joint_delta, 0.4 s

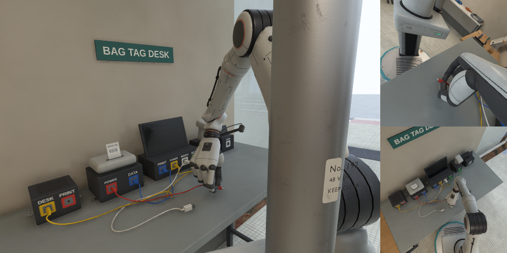R joints 2 30 101 -134 -96 62, 482 27 872, -3 -11 -99, -76 65 -4, 0, tips 25 55 153, 26 80 155, 9 63 91, -14 59 81, -31 59 73. Torso joints 499. Base. Camera -187 278 1268, 95 -23 -20, -24 -97 -5

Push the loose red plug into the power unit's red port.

R511351636591692553500t504524485i505476484m500501499r500502498l500500499 B500500500
